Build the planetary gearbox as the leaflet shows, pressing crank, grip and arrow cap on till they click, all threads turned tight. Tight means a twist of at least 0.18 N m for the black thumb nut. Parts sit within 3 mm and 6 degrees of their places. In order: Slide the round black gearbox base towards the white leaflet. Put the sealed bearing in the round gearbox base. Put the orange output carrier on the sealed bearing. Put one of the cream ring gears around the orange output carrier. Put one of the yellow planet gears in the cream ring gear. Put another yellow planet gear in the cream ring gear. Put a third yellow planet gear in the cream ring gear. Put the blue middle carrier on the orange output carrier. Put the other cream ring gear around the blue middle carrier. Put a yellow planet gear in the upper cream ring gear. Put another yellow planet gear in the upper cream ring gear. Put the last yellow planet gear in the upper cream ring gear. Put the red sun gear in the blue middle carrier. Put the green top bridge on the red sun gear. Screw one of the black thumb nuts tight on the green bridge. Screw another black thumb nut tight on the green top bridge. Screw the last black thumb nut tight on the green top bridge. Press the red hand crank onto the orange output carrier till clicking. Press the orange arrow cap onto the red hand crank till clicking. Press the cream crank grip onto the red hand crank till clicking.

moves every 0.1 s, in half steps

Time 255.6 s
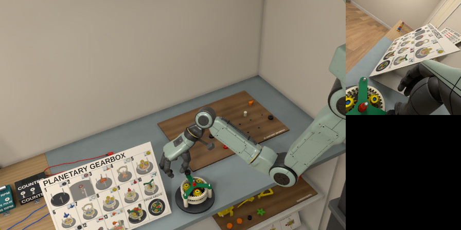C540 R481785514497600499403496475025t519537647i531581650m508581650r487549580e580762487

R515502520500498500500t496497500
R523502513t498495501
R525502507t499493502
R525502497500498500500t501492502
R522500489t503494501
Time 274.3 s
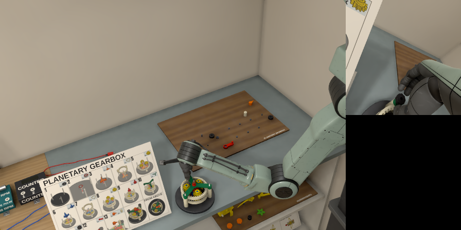C540 R491787514500600501505499600034t519529649i531582650m508582650r487550573e573761473

Rr500499506
Rr500499506
Rr500499504
hold
Rr500500501
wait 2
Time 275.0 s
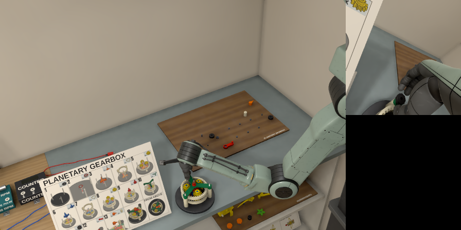C540 R491787514500600501505499600034t519530649i531582650m508582650r487549580e573761473

R500500500500486500500
R501500498500472500500
R501500498500462500500
R502500501500456500500
R502500501499448502500
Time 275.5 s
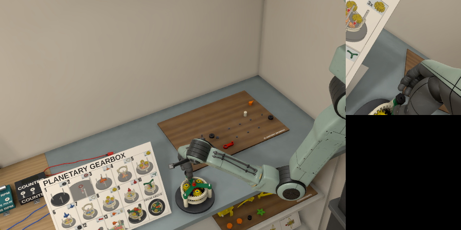C540 R491787514500600501473499596034t519530649i531582650m508582650r487549580e580764473

R500500500499442502500
R502500501500438500500
R503500500500436500500
R501500498499436502500
R500500500499436502500
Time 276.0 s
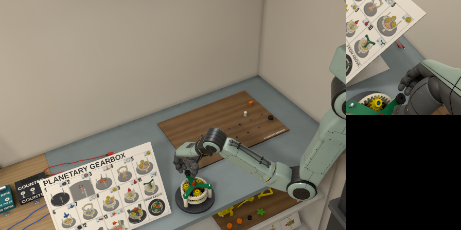C540 R491787514500600501423500563034t519530649i531582650m508582650r487549580e591767475

R502500501499436502500
R500500503499440502500
R500500503499446502500
R500500500500452500500
R500500500500460500500
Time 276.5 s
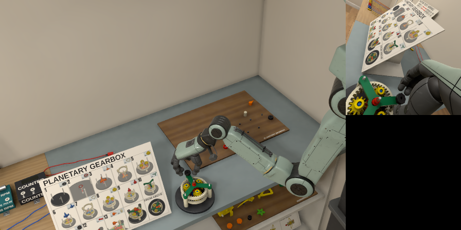C540 R491787514499600501401499516034t519530649i531582650m508582650r487549580e592766478

R500500500500468500500
R502500501500482500500
hold
hold
hold
Rt500504500i500496500m500496500
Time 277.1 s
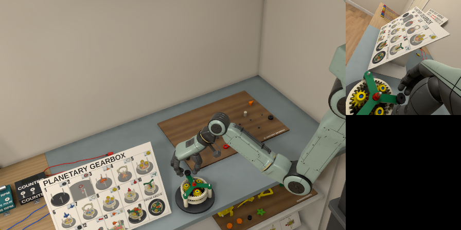C540 R491787514499600501400499505033t519530649i531582650m508582650r487549580e591766480

Rt500505500i500495500m500495500
Rt500505500i500494500m500495500
Rt500505500i500494500m500495500
Rt500504500i500494500m500495500
Rt500504500i500494500m500495500
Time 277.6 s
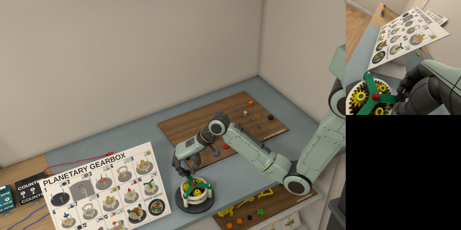C540 R491787515499600501400499505019t519536649i531573651m508575651r487549580e591766480

R500500500t500504499i499497499m500498499
Rt501514496i498494498m500494497r500500497
Rt502523492i498490496m499490495r500500496
Rt502518494i499491497m499492496
Rt501516495i499492497r500500497
Rr500500497
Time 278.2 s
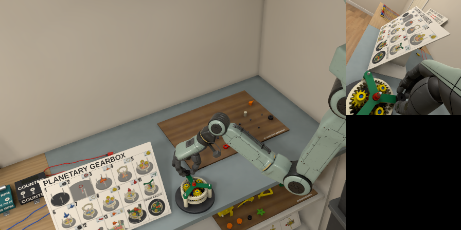C540 R491787515499600500400499505016t520538648i531573650m507573649r487549575e591766480

Rm500493497r500500497
Rr500501497
Rr500501497
R500498500499508502500
R498500499497524500500r500501497
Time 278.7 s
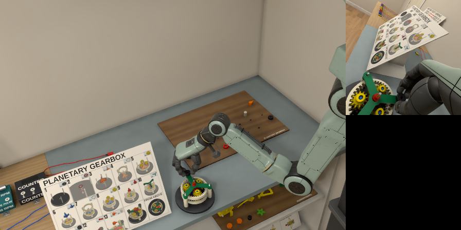C540 R491787515499600500401499510016t519538648i531573650m508573649r487550570e591766480

R498500499498534499500
R498498499500536500500t502517494i498492497r500501498
R498500499500538500500t504519494i498491497m500492497r500501499
R498498499500538500500t505521493i498490497m500491497
R500498500502536501500t506523492i498489496m500490496
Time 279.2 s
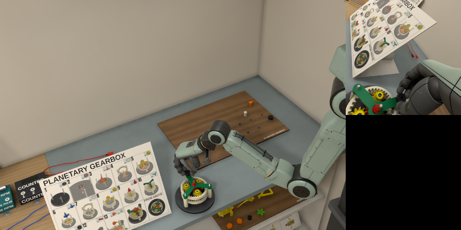C540 R491787514499600499410500544015t517539648i531572650m508573649r487551568e593767477

R499498502503536500500
R499498502501538498500
R498498499500538500500
R500498500500536500500
R499498502500536500500
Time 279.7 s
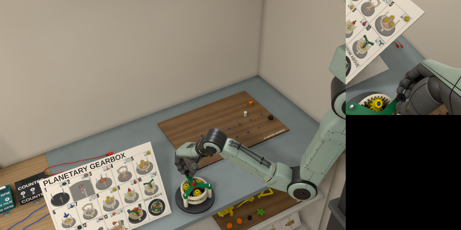C540 R491787514499600500431499572015t517539648i531571649m508573649r487551568e591767474

R500498500500538500500
R500498500501538498500
R499498502500536497500
R499498502498536499500t508523492
R500498500500528500500
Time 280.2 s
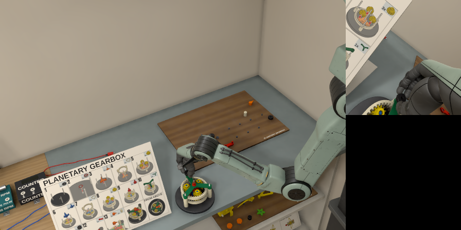C540 R491787514499600500460500592014t517539648i531571649m508573649r487551568e585765474

R500498500500514500500
hold
hold
R500498500500508500500
R500498500500516500500
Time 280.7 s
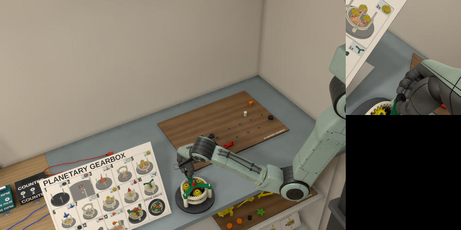C540 R491787514499600500467500594014t517539648i531571649m508573649r487551568e584765473

R500498500501520498500t509523492
R500498500501522498500
R500498500500528500500
R500498500498534499500
R500498500498536499500
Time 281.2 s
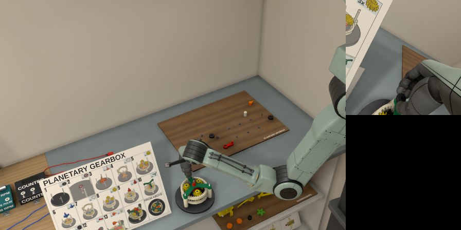C540 R491787514500600500492500600014t517539648i531571649m508574649r487551568e578763473

R500498500500536500500t510523492m499489495
R502498501500522500500
hold
R502498501500502500500
hold
Rt508518495i498492498m500492497
Rt503506499i499497499m500497499
Rt500499500i500501500m500501500
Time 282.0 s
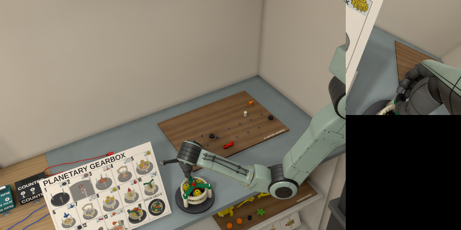C540 R491787514500600500505500600017t517538648i532572650m508574650r487551568e573761473

hold
Rt501500500i500501500
Rt501500500i500501500m500501500
Rt501498500i500503500m500503500
Rt501494500i499508500m500507500r500499503
Rt502493500i499509500r500498507
Rt502496500i499505500r500497508
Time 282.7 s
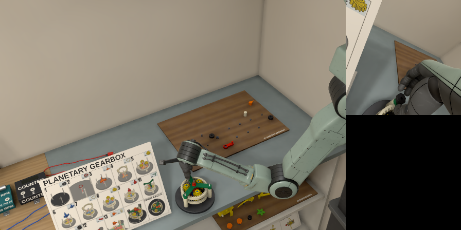C540 R491787514500600500506500600032t519530648i531582650m508581649r487550573e573761473

Rr500499507
Rr500499505
Rr500500503
hold
hold
R500500500500484500500
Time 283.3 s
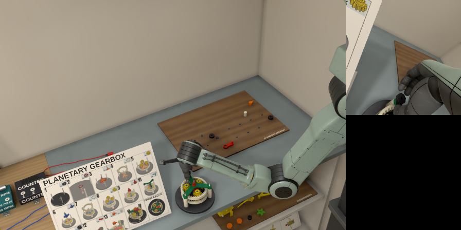C540 R491787514500600500506500600033t519530648i531582650m508582649r487548579e573761473

R500500500500468500500
R501500498500456500500
R502500501500446500500
R502500501500438500500
R500500500499434502500
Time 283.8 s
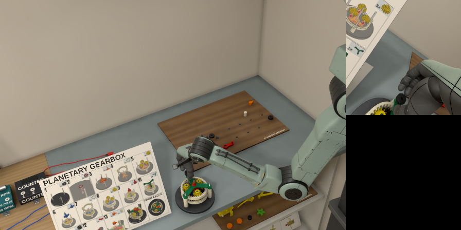C540 R491787514501600500461500592033t519530648i531582650m508582649r487548579e584765474

R503500500499432502500
R503500500500434503500
R502500501500438503500
R502500501499442502500
R500500500499452502500
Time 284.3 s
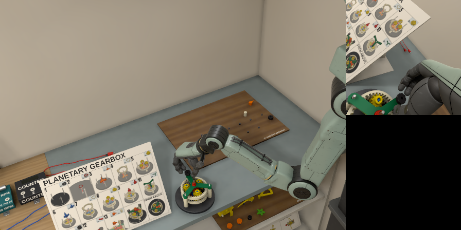C540 R491787514500600500415500553033t519530648i531582650m508582649r487548579e593767476

R500500500500464500500
R500500500500480500500
hold
hold
R500500500500500500500t500501500m500499500
Rt500504500i500496500m500496500
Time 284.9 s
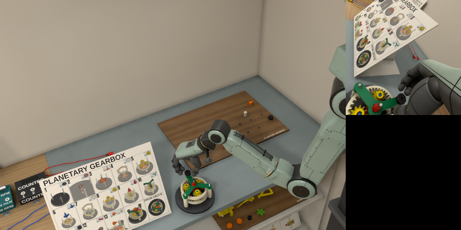C540 R491787514499600500407499537033t519530648i531582650m508582649r487548579e593767477

hold
Rt500504500i500496500m500496500
Rt500503500i500496500m500496500
Rt500503500i500496500m500496500
Rt500503500i500496500m500496500
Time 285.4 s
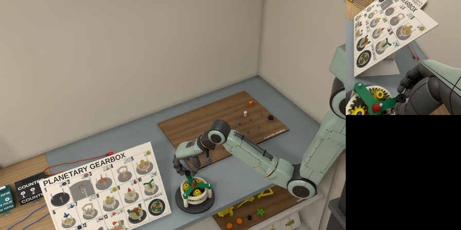C540 R491787514499600500407499537021t520535648i531575650m508575650r487548579e593767477

Rt500498500i500496500m500501500
Ri500496500m500501500
Rt500504499i500499499m500498499
R502500501t501513497i499496498m500493498r500500497
Rt501516496i499494498m500492497r500500496
Rt501517496i499492498m500492497
Rr500500497
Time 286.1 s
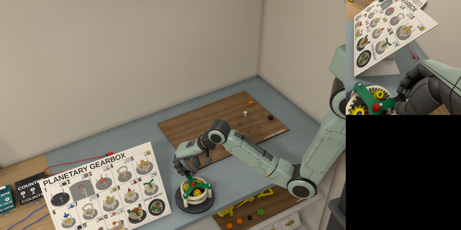C540 R491787514499600500407499537017t520538648i531573650m508574649r487549576e593767477

Rm499491497r500500497
Rt500516495r500500497
Rr500501497
R499500502500502500500
R499500502500514500500r500501497
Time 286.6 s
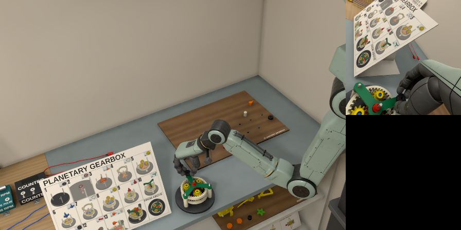C540 R491787514499600500407499538016t520538648i531572650m508574650r487549571e593767477

R500500503500528500500t500517494i498492497r500501497
R500500503502534501500t501520494i498491497m500490496
R502500501502534501500t502522493i498490497m500489495r500501498
R502500501500536500500t504523492m500488495r500501499
R500500503500536500500t505523492
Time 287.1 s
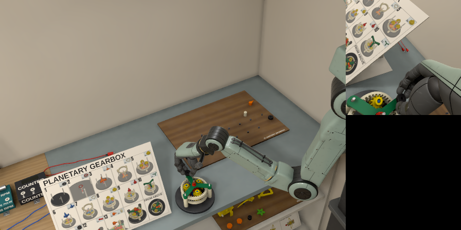C540 R491787514499600500423499564015t517538648i531571649m508574650r487551567e592767475

R500500503500536500500m499487494
R500500503500536500500
R500500503498536499500t509523492
R502500504500536497500
R503500503501536498500
